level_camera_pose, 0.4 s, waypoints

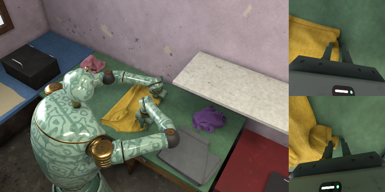R -3 1275 960, -6 100 -5, 83 2 -56, 26. L 100 1272 1204, 17 94 30, 83 3 -55, 28. Base. Camera 1296, 0 72 69, 100 0 0
R499819490494600495583502444026 L525818551517594530583503445028 B500500500

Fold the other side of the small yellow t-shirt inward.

R499820490495600496583502444026 L525819551517594530583503445028
